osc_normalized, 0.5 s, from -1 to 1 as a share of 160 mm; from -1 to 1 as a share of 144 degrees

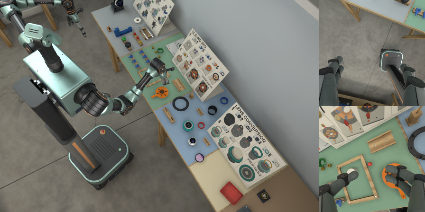R 617 -190 111, 37 3 -93, -55 -80 -24, 57, tips 0 -38 136, 12 37 137, -12 37 137. L 396 425 273, 0 0 -100, 0 -100 0, 126, tips 0 75 145, 12 -74 147, -12 -74 147. Base. Camera -127 -827 1535, 34 32 -88, 70 -72 1

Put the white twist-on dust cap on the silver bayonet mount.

[-0.002, 0.000, 0.000, 0.000, 0.000, 0.000, 0.09, 0.000, 0.000, 0.000, 0.000, 0.000, 0.000, 0.000, 0.000, 0.000, 0.000, 0.000, 0.000, 0.000, 0.000, 0.000, -1.00, 0.000, 0.000, 0.000, 0.000, 0.000, 0.000, 0.000, 0.000, 0.000, 0.226, 0.487, -0.006]
